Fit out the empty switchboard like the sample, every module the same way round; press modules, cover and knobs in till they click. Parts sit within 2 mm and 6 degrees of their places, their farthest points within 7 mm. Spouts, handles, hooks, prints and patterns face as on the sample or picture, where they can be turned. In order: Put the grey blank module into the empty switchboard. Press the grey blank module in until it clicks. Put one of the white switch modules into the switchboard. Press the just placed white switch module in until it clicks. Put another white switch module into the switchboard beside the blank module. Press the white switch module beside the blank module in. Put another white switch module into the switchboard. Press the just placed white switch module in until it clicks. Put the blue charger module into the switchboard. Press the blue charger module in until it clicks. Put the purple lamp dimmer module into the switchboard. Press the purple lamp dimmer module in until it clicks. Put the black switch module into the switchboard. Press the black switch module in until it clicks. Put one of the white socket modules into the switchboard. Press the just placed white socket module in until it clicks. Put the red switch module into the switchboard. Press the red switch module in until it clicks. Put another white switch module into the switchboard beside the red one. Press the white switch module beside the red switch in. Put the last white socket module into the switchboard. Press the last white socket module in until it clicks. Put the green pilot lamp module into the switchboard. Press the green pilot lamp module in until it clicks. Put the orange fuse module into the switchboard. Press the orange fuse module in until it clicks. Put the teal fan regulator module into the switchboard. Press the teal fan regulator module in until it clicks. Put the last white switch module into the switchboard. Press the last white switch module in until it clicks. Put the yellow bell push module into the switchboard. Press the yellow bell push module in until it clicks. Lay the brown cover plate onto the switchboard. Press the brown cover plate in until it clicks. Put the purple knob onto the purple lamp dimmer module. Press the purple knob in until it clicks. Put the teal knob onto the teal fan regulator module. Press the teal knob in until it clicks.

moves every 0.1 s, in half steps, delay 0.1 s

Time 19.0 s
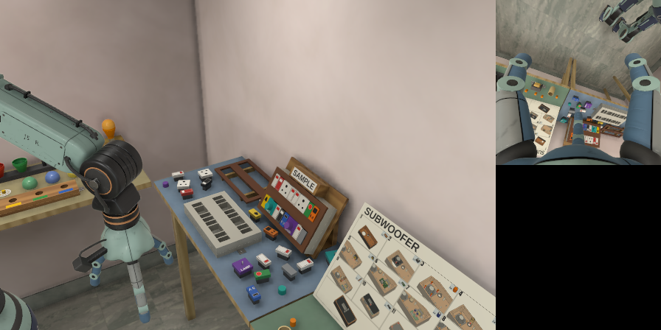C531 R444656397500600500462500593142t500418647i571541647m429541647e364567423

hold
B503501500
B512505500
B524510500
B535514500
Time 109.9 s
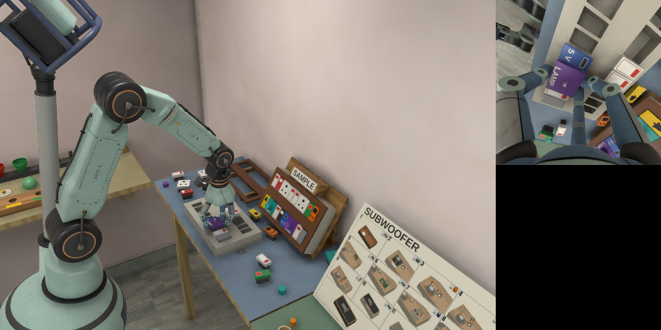C531 R473722529499600504589499546032t500449647i508507648m490507648e422599490

R499492498t500511498i498493496m500491497
R499484498
R498478501
R500478500t500503500i502499501m502499499
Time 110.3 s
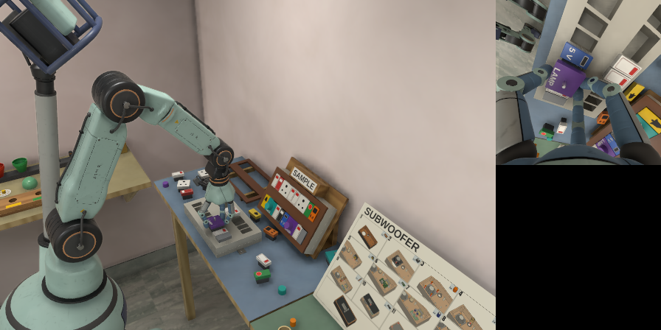C531 R473720529499600504589499546032t500449647i507506646m490505648e421599490

R500486500t500505500i504498502m504499498
Rt500507500i505497502m505499497
Rt500510500i505496501m505497496
Rt500511499i503495499m504494496
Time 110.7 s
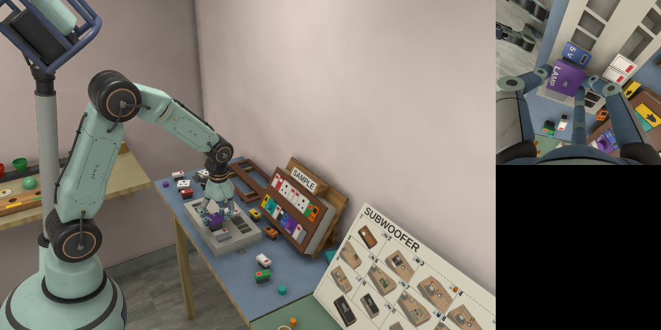C531 R473718529499600504589499546033t500449647i510506648m493507646e419598489

R502498499t500512498i500494497m501492497
R507492491
R513484478501502502500
R524484458503502503500
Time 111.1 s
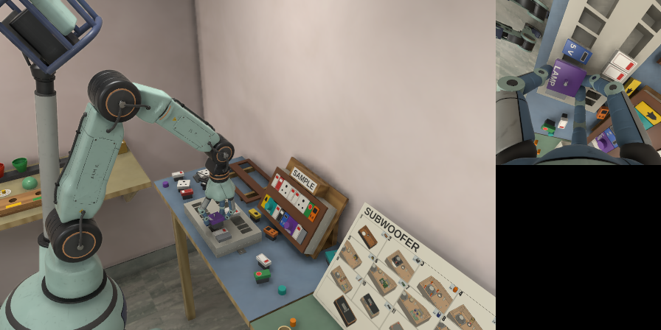C531 R474716526498600504589500545032t500450647i512506647m494507645e419597488

R535490441503502503500
R537496431504502505500
R537502431504502505500
R539508431503502503500
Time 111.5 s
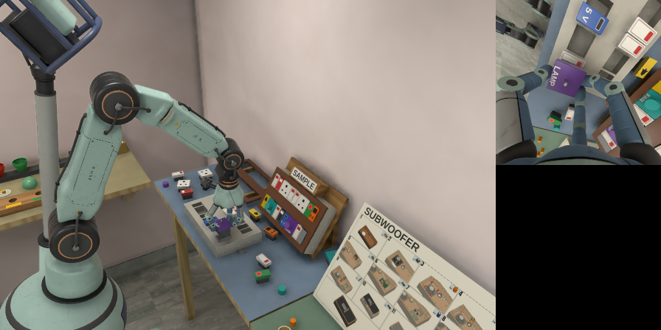C531 R481715514495600508590501544032t500450647i512506647m494507645e420597485

R538516433503504503500
R532534444
R525550455501502502500
R515552473
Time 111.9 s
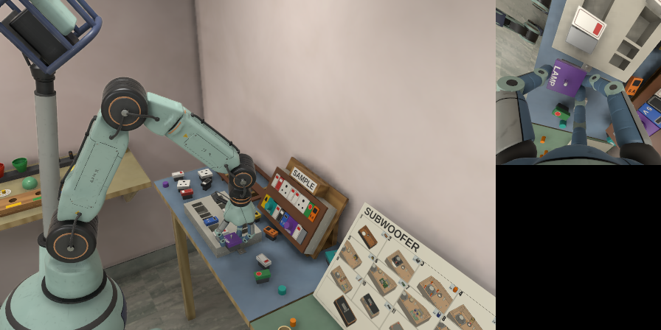C531 R488720501493599510591502542032t500450647i511506647m494507645e426600482

R506542489500500500500
R501524497
hold
hold
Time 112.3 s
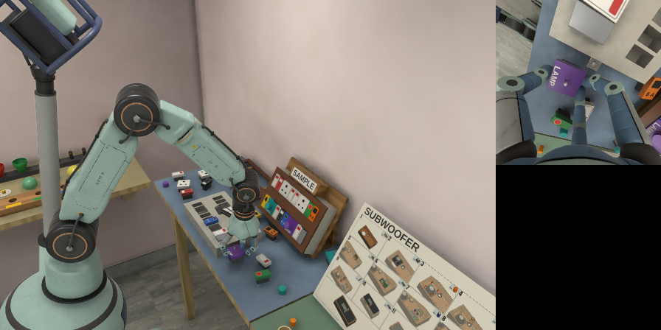C531 R490728499493599511591502542032t500450647i511506647m494507645e433604482

hold
R498502501
R498506501
R498508501502500499500
R500510500
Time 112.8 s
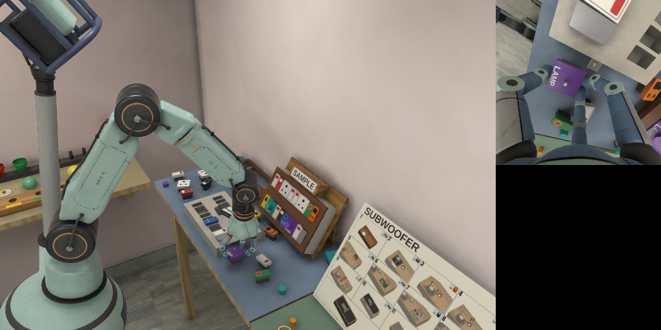C531 R490729499493599511591502542032t500450647i511506647m494507645e433604482

R499508498
R500508500
R500506500
R500506500
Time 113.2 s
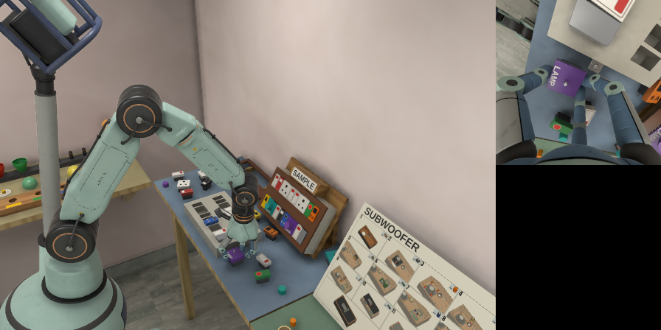C531 R490730499493599511591501542032t500450647i511506647m494507645e434605482

R500506500
R500506500
R500504500
R500500500
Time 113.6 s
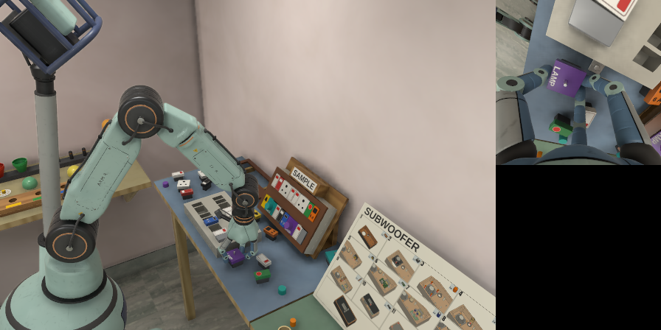C531 R490731499493599511591501542032t500450646i511506647m494507645e435605482

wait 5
Rt500494500i502501500m496502500
Rt500481499i506504500m490506499
Rt500476497i509505500
Rt500485499i506504500m490505500
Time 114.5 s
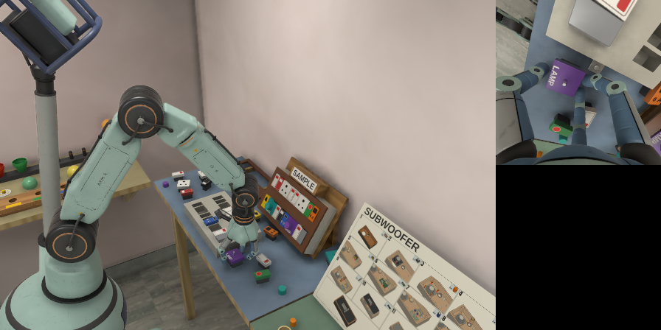C531 R490731499493599511591501542046t500438646i514507647m489510644e435605482

Rt500501501i500501500m497500502
Rt500509502i497499500m500497502
Rt500509501
hold
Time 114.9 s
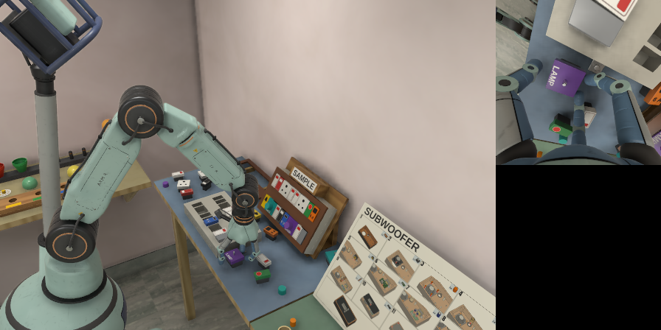C531 R490731499493599511591501542051t500436647i516509647m484510646e435605482

hold
hold
R500496500
R500492500
R500484500
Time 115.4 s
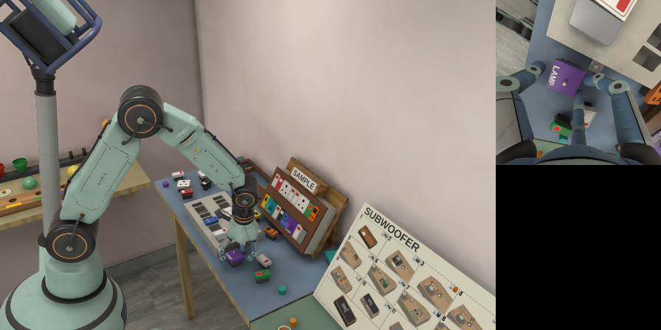C531 R490731499493599511591501542049t500438646i515509647m485509646e435605482

R500478500
R500474500
R500476500m500499501
R500486500
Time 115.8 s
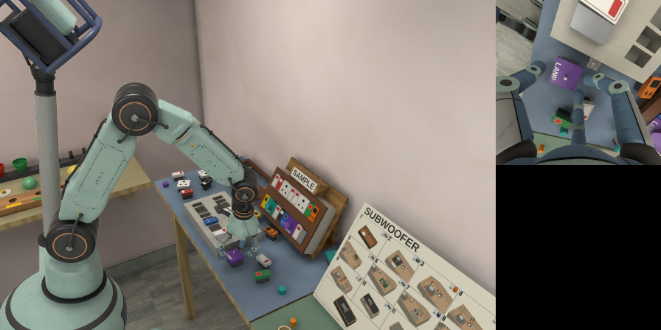C531 R490726499494599511591501542049t500438646i515509647m485509646e432603482

hold
R500500500
hold
R500498500
R501486504494496496500
R500476506489492494500
